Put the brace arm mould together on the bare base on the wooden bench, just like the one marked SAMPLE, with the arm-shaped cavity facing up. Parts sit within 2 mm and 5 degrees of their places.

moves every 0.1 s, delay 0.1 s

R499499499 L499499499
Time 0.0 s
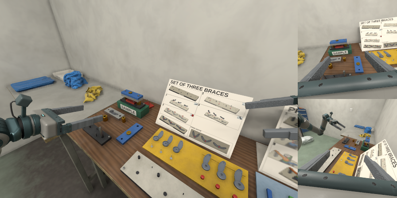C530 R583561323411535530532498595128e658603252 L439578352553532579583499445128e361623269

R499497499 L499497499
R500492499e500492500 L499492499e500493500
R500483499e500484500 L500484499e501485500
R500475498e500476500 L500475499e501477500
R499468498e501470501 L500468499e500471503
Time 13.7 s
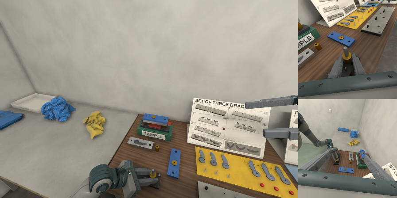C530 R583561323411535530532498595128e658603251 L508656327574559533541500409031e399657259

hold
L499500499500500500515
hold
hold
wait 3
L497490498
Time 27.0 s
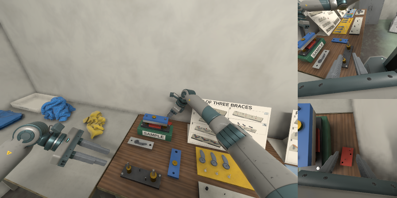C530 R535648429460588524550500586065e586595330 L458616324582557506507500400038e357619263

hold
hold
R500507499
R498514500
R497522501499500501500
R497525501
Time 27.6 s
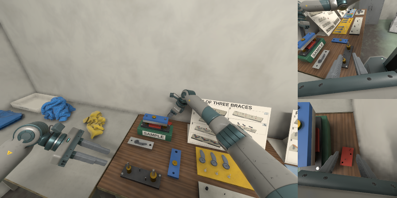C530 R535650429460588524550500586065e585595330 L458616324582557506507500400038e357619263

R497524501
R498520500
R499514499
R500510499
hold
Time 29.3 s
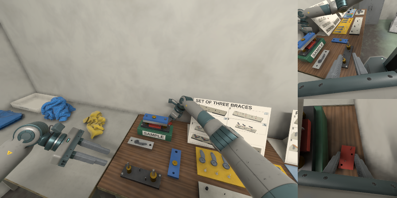C530 R533661430459588523550501587052e580598331 L458616324582557506507500400038e357619263

hold
R500488497e499500500
R500476496
R499458494
R499446493 L501499498
R498436491500499500500
R498431490500498500500
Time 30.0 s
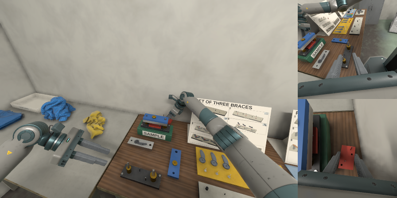C530 R533650428459588523550500586052e584596330 L458616324582557506507500400038e357619263

R494432484500497500500
R491436476500496500500
R485448462500496500500
R479462450500496501500e518507493
R475479441500496501500
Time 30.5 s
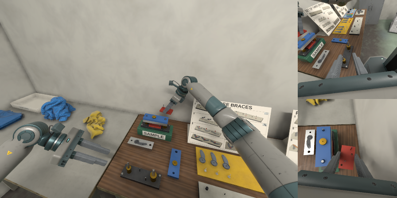C530 R530623421459589522547499588052e591587331 L458616324582557506507500400038e357619263

R472492437499495501500
R471500435499495501500
R471505434499495500500
R470506434499495500500
R471506434499495500500e502523490
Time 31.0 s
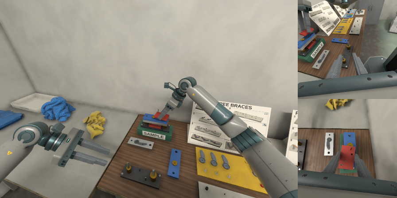C530 R518619395458588521542499591052e599596326 L458616324582557506507500400038e357619263

R470505434499495501500
R470506434499495501500
R470506434499496501500
R470506434499496500500
R470506434499496500500
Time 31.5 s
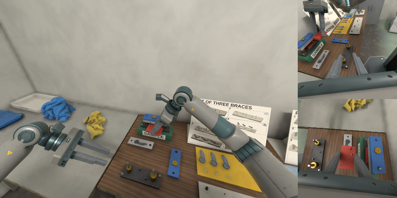C530 R506621368457588518536499593052e600605322 L458616324582557506507500400038e357619263

R470507435499495500500
R471512437499495500500
R472520439499495500500e480526494
R477533449
R483543460500497501500
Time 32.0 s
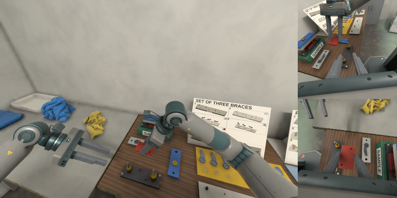C530 R494626341456589515531499595052e594612321 L458616324582557506507500400038e357619263

R491546475
R496542487
R499532495
R501523498
R501513499500500500500
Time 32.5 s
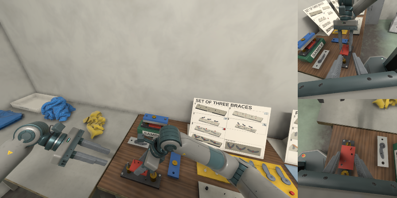C530 R489644331455588514528499596052e593625313 L458616324582557506507500400038e357619263

hold
hold
hold
hold
R503503499
R504508499499499501500
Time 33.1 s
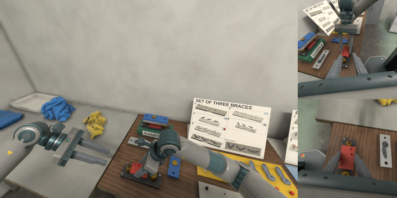C530 R489647331455588514528499596052e593627311 L458616324582557506507500400038e357619263

R505511499
R503511499499499501500
R502509499
R501509499
R501509499
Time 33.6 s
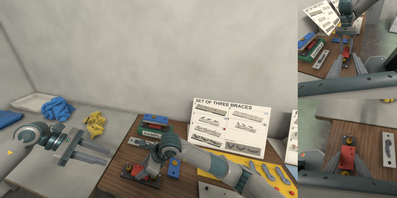C530 R490652331455588512527501596052e596628309 L458616324582557506507500400038e357619263

R501511499
R501510499
R501509499
hold
hold
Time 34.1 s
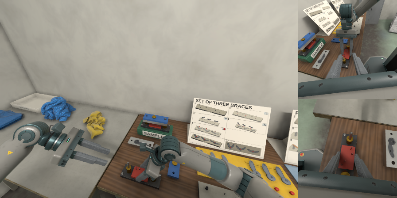C530 R490657331455588512527501596052e597630306 L458616324582557506507500400038e357619263

hold
hold
R501499499500500500515
hold
hold
hold
